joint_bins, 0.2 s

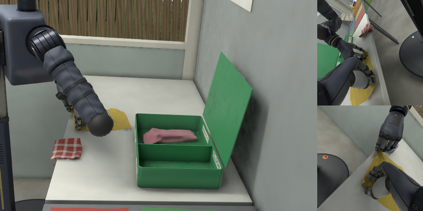R joints 26 43 -78 133 31 -64 6, 244 -47 19, -2 -12 -99, 23 97 -12, 24, tips 15 26 124, 21 67 125, 4 64 126, -13 67 122, -28 69 109. L joints 42 64 -100 139 21 -35 -12, 249 106 40, 34 -5 -94, 15 99 0, 0, tips 17 -38 125, 20 -51 126, 4 -47 124, -13 -47 121, -28 -49 109. Torso joints 746. Base. Camera -294 -1586 832, 49 78 -39, 86 -50 8

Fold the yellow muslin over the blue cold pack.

128 126 128 127 127 127 128 42 128 130 128 128 126 128 128 125 128 128 126 128 128 126 128 128 128 128 128 128 128 128 0 128 128 128 128 128 128 128 128 128 128 128 128 128 128 128 128 128 128 128
